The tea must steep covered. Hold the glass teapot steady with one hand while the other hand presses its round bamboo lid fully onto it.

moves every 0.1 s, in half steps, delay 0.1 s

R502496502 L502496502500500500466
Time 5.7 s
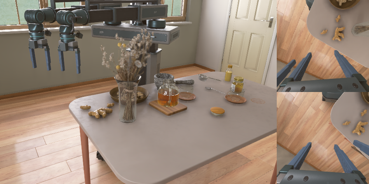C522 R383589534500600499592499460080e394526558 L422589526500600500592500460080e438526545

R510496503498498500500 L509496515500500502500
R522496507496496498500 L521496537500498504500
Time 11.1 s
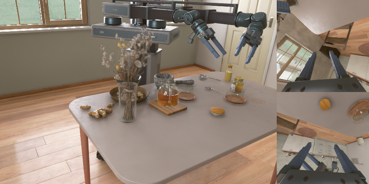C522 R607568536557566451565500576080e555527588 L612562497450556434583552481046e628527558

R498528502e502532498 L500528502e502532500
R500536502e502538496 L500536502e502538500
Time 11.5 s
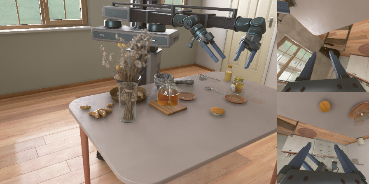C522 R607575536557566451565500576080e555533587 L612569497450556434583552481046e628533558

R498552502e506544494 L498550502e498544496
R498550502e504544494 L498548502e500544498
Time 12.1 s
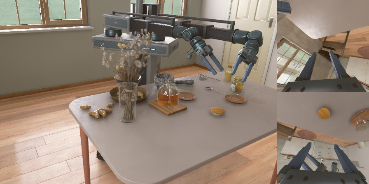C522 R607591536556568452565500576080e556548587 L612585497451557435584552482046e628548558

R498546502e502544498 L498544502e500544500
R500546502e502544498 L498544502e500544500
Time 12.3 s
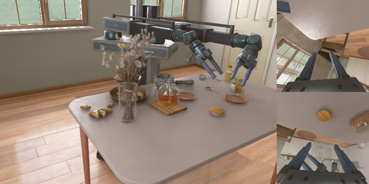C522 R607596536556568452565500576080e556553587 L612590497451557435584552482046e628553558

R498546502e502544498 L498544502e500544500
R498546502e502544498 L498544502e500544500
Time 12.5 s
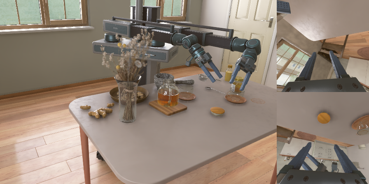C522 R607601536556568452565500576080e556558587 L612595497451557435584552482046e628558558

R498546502e502544496 L498544502e500544500
R500548502e504544496 L500546502e500544498
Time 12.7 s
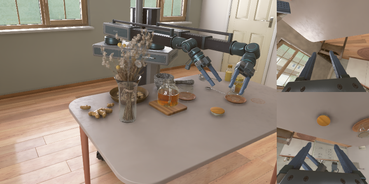C522 R607606536556568452565500576080e556563587 L612600497451557435584552482046e628563558

R500546502e502544496 L500546502e500544500
R500548502e502544496 L498546502e500544500
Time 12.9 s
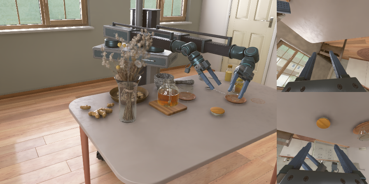C522 R607611536556568452565500576080e556568587 L612605497451558435584551482046e628568558

R498544502e500544498 L498542502e500544500
R498546502e502544498 L498544502e500544500
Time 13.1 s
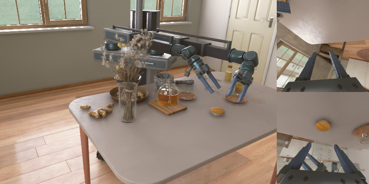C522 R607616536556568452565500576080e556573587 L612610497451558435584551482046e628573558

R498546502e502544496 L500544502e500544500
R500546500e502544496 L500544502e502544500
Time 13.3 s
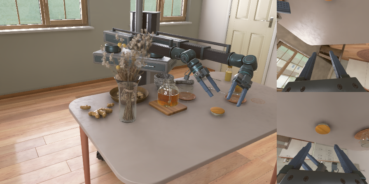C522 R607621536556568452565500576080e556578587 L612615497451557435584552482046e628578558

R500544500e502544498 L500542502e500544500
R498542502e500544498 L498540502e500544500
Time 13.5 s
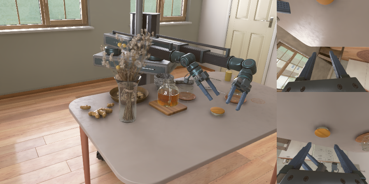C522 R607626536556568452565500576080e556583587 L612620497451557435584552482046e628583558

R498536502e496544502 L498534502e502544502
R498526502e496534502 L498524502e502534502
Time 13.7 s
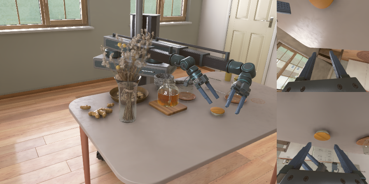C522 R607631536556567452565500576080e556588587 L612624497450557435584552482046e628588558

R498514502e500520500 L500512502e502520500
Re500506498 L500502502e502506500
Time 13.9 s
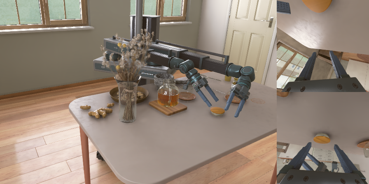C522 R607634536557566451565500576080e555592587 L612628497450556434583552481046e628592558

hold
R500496502
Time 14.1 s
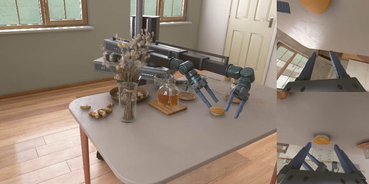C522 R607635536557566451565500576080e555593587 L612629497450556434583552481046e628593558

hold
hold
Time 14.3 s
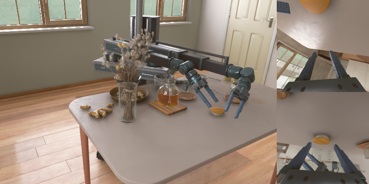C522 R607635536557566451565500576080e555593587 L612629497450556434583552481046e628593558

R504500496502498502500
R509506489504498504500
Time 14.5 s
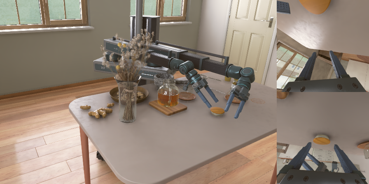C522 R607635536557567452565500576080e555593587 L612629497450556434583552481046e628593558

R515512483507500508500
R517516481509500509500
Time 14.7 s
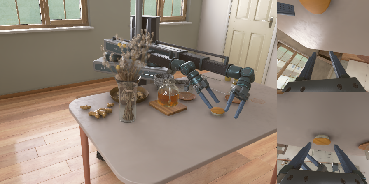C522 R608636535556569453564500577080e557593585 L612629497450556434583552481046e628593558

R517518481509500511500
R513518485509500511500
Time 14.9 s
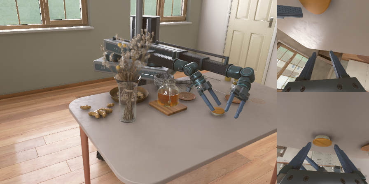C522 R610639532553572456564500577080e560593582 L612629497450556434583552481046e628593558

R509516491509500511500 L498494502
R506514494509500509500
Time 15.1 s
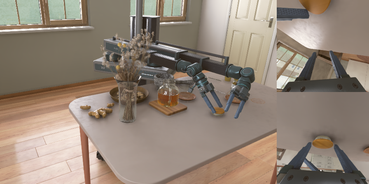C522 R612641531550576458564500577080e564593578 L612629497450556434583552481046e628593558

hold
hold
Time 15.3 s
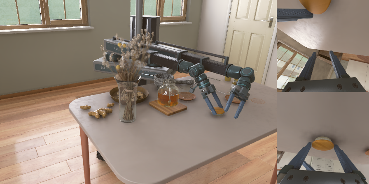C522 R612643530547579461564500577080e566593576 L612629497450556434583552481046e628593558

hold
hold
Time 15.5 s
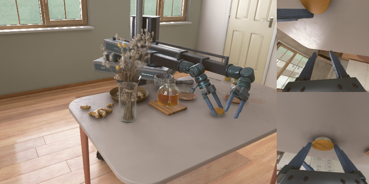C522 R612643530547579461564500577080e567593575 L612629497450556434583552481046e628593558

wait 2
R500496502500500500460
R500496502500500500460
R498496502500500500460
hold
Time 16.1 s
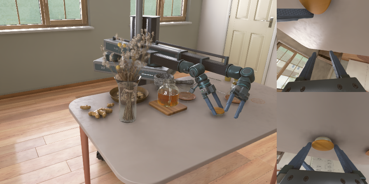C522 R612643530547579461564500577080e567593575 L612629497450556434583552481046e628593558

R498496502500500500460
R500496502500500500490
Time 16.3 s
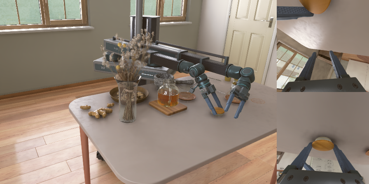C522 R612643530547579461564500577071e567593575 L612629497450556434583552481046e628593558

R500496502500500500490
R500496502500500500490
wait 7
R498494500
R498488500e502494500 L500488500e500494500
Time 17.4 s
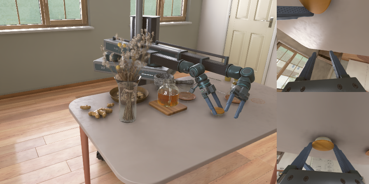C522 R612643530547579461564500577071e567593575 L612629497450556434583552481046e628593558

R498476500e502480500 L498474500e500480500
R500460502e502466500 L498460502e500466500
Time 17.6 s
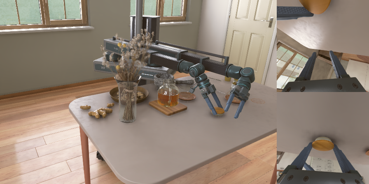C522 R612643530547579461564500577071e567593575 L612628497450556434583552481046e628593558

R500448502e500458502 L498448502e502458502
R500438502e496454506 L500438502e504454504
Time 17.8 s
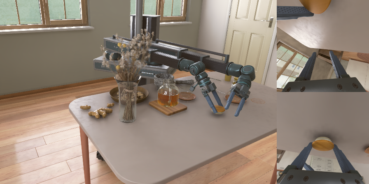C522 R612639530547579461564500577071e567589575 L612625497450556434583552481046e628589558

R498438502e494456506 L500438502e504456504
R498440502e496456504 L498440502e502456504
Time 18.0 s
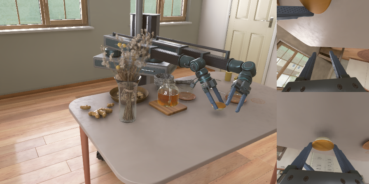C522 R612633530548578460564500577071e566584576 L612619497450555434583553481046e628584558

R498442502e500456502 L498442502e502456502
R498442502e500456502 L500444502e502456502
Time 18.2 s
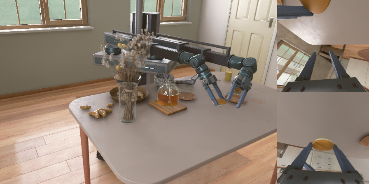C522 R612628530548578460564500577071e566579576 L612614497449554433583553480046e629579559

R500444502e502456500 L500444502e502456500
R500444502e502456500 L498446502e500456500
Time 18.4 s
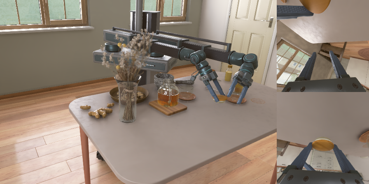C522 R612623530549578460564500577071e566574576 L612609497449554433583553480046e629574559

R498444502e502456500 L498446502e500456500
R498446502e502456500 L498448502e500456500
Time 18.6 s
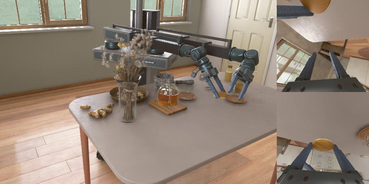C522 R612618530548578460564500577071e566569576 L612604497449554433583553480046e629569559

R498456502e508456495 L498458502e498456496
R500470502e508470495 L498470502e500470498
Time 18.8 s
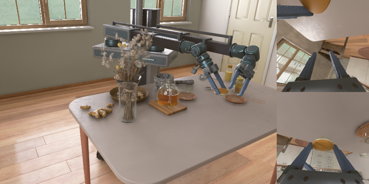C522 R612613530548578460564500577071e566564576 L612599497449555433583553481046e628564559

Re504492498 Le502492500
hold
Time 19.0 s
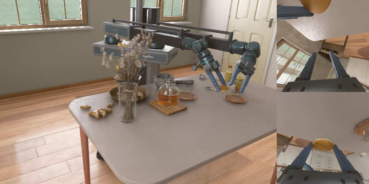C522 R612610530547579461564500577071e567560575 L612596497450556434583552481046e628560558

hold
hold
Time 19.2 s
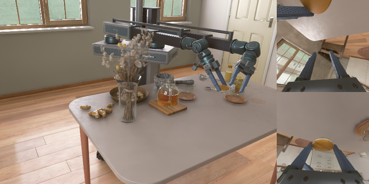C522 R612610530547579461564500577071e567560575 L612596497450556434583552481046e628560558

R480488507496502494500 L479500513504502504500
R459478517491504491500 L456504525511504507500
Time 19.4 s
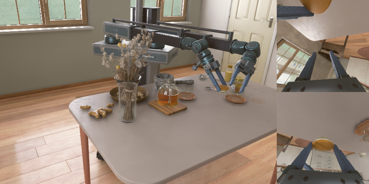C522 R612610530547579461564500577071e567560575 L612596497450556434583552481046e628560558

R438472526489506487500 L430506539517506509500
R424470531489508487500 L417508546521506511500
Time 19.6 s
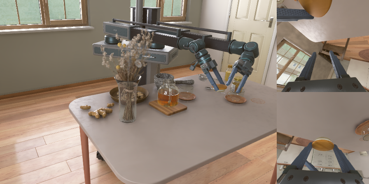C522 R608609531549576458565500576071e561560579 L608597499448557437582555482046e625560559

R416474534489510489500 L411512550525508510500
R414478534491510493500 L411512550525508508500
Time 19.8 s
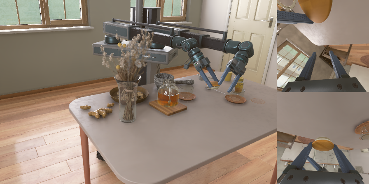C522 R600606534552572453567499574071e552560585 L599598504444560442579560485046e619560560

R414484534494508494500 L413512550525506508500
R412488534496508496500 L411510550524506506500
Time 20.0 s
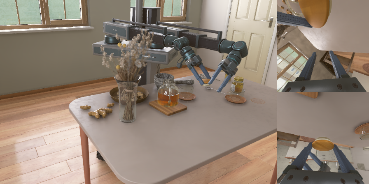C522 R591604538552569449570500571071e543560591 L589600509440563450576563488046e613560561

R412492536498510498500 L411510550524508504500
R412494536498510500500 L413510550524508504500
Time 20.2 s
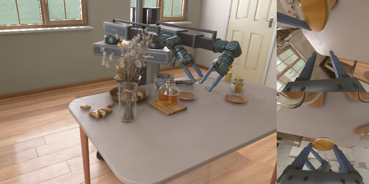C522 R582603541552567447572499569071e535560597 L580602514438565457574566493046e606560563

R412496536498510500500 L413510550524506502500
R412496534500510500500 L413510550524504500500
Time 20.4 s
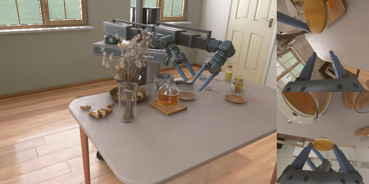C522 R572602545550567444575500566071e527560602 L570603519435568465573568497046e599560563

R416498532500508500500 L417510546522504499500
R426498531500508500500 L427508541520504499500
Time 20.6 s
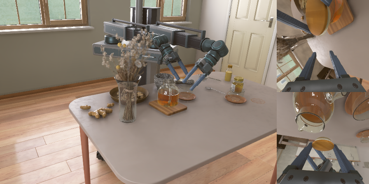C522 R562602549548566442577500564071e519560607 L561605524435570472573569502046e591560565

R440500526500506502500 L442504534516504499500
R457500519500504502500 L458502525510502499500
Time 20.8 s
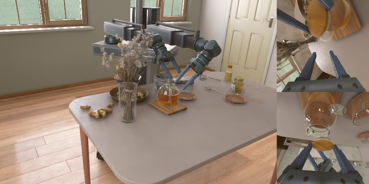C522 R554602552546566441579500561071e513560611 L553606529435573478573568506046e584560565

R477498510 L477500514
R492498505500502500500 L492498507502500500500
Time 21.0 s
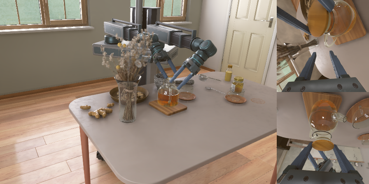C522 R549602554545567441580500560071e509560614 L548607531435574482574567508046e580560566

hold
hold
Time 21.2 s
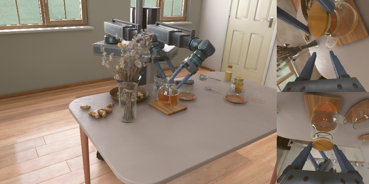C522 R548603554544567440580500560071e508560614 L547607532435574482574567509046e579560566

R498496502
hold
L498496502
R496496504 L496496504
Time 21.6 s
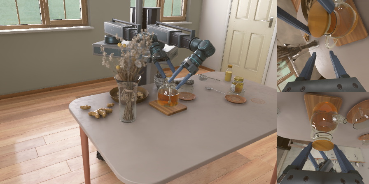C522 R548603554544567440580500559071e508560614 L547607532435574483574567509046e579560566

hold
L498496502
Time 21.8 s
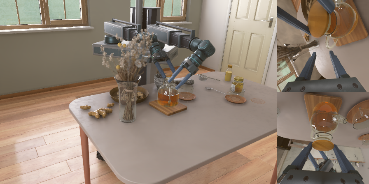C522 R548602554544567440580500560071e508560615 L547607532435574483573567509046e579560566

hold
hold
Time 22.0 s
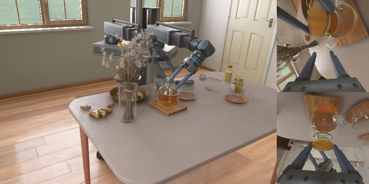C522 R548602554544567440580500560071e508560615 L547607532435574483573567509046e579560567

L499506508502502494500
L497514514503502488500
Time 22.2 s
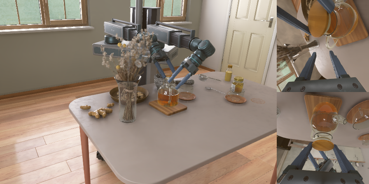C522 R548602554544567440580500560071e508560615 L547607532435574483573567509046e579560566

R498498502 L493522518503500482500
L493528518505500478500
